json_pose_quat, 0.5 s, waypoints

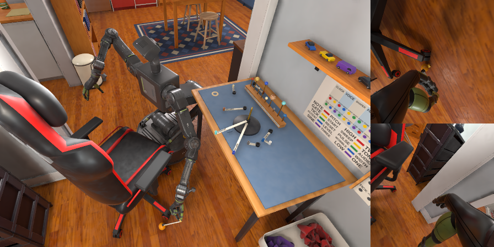R 380 -290 667, 0 0 -100, 100 0 0, 96, tips 15 -12 123, 21 106 124, 4 106 125, -13 107 122, -28 104 102. L 392 651 211, 40 72 -58, -16 67 72, 3, tips 16 -41 123, 25 -59 125, 6 -58 124, -10 -43 56, -22 -42 51. Base. Camera 648 992 1604, -45 -50 -74, -74 67 -1
{"right": {"position": [0.380, -0.290, 0.667], "rotation": [0.000, 0.707, 0.707, 0.001], "gripper": 0.096, "thumb": [0.015, -0.012, 0.123], "index": [0.021, 0.106, 0.124], "middle": [0.004, 0.106, 0.125], "ring": [-0.013, 0.107, 0.122], "little": [-0.028, 0.104, 0.102]}, "left": {"position": [0.392, 0.651, 0.211], "rotation": [0.220, 0.008, 0.887, 0.405], "gripper": 0.003, "thumb": [0.016, -0.041, 0.123], "index": [0.025, -0.059, 0.125], "middle": [0.006, -0.058, 0.124], "ring": [-0.010, -0.043, 0.056], "little": [-0.022, -0.042, 0.051]}, "base": [0.000, 0.000, 0.000]}

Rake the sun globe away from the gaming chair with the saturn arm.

{"right": {"position": [0.380, -0.290, 0.668], "rotation": [-0.001, 0.707, 0.707, 0.000]}, "left": {"position": [0.394, 0.641, 0.207], "rotation": [0.230, -0.007, 0.886, 0.404], "gripper": 0.000, "thumb": [0.017, -0.061, 0.114], "index": [0.022, -0.048, 0.121], "middle": [0.005, -0.048, 0.119], "little": [-0.021, -0.042, 0.051]}}
